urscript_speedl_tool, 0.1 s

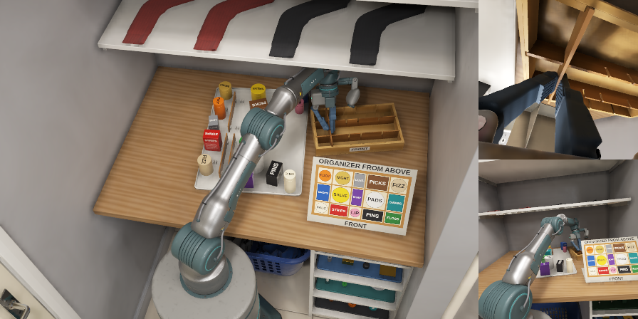R 192 1481 1250, 3 91 -42, 100 -2 3, 3. Base. Camera 1526, -7 79 61, 100 9 0

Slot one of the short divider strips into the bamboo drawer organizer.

speedl(in_tool([0.010, -0.002, 0.021, 0.00, 0.00, 0.00]), a=5)
rq_move(255)
set_base([0.000, 0.000, 0.00])
